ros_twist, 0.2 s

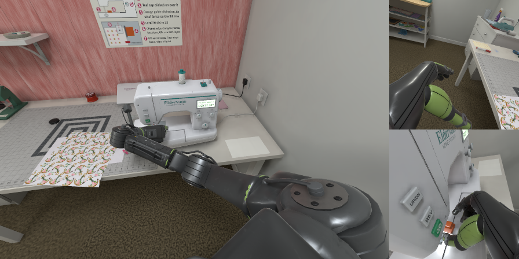R 635 -221 112, 68 -36 -64, -48 -88 -2, 28, tips 15 17 124, 15 76 126, 6 43 74, -10 40 66, -22 40 59. L 493 364 163, 77 -14 -62, -19 -98 -1, 96, tips 15 12 123, 21 -106 124, 4 -106 125, -13 -107 122, -28 -104 102. Base. Head -35 42. Camera 91 -47 596, 61 -43 -67, -58 -82 0

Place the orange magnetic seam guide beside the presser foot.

right_twist: {linear: {x: -0.057, y: 0.012, z: 0.027}, angular: {x: -0.11, y: -0.16, z: 0.60}}
right_gripper: {position: 0.028}
right_thumb: {thumb_x: 0.000, thumb_y: 0.000, thumb_z: 0.000}
right_index: {index_x: 0.000, index_y: 0.000, index_z: 0.000}
right_middle: {middle_x: 0.000, middle_y: 0.000, middle_z: 0.000}
right_ring: {ring_x: 0.000, ring_y: 0.000, ring_z: 0.000}
right_little: {little_x: 0.005, little_y: -0.005, little_z: 0.006}
left_twist: {linear: {x: 0.000, y: 0.000, z: 0.000}, angular: {x: 0.00, y: 0.00, z: 0.00}}
left_gripper: {position: 0.096}
left_thumb: {thumb_x: 0.000, thumb_y: 0.000, thumb_z: 0.000}
left_index: {index_x: 0.000, index_y: 0.000, index_z: 0.000}
left_middle: {middle_x: 0.000, middle_y: 0.000, middle_z: 0.000}
left_ring: {ring_x: 0.000, ring_y: 0.000, ring_z: 0.000}
left_little: {little_x: 0.000, little_y: 0.000, little_z: 0.000}
cmd_vel: {linear: {x: 0.000, y: 0.000}, angular: {z: 0.00}}
head: {pan: 0.00, tilt: 0.00}
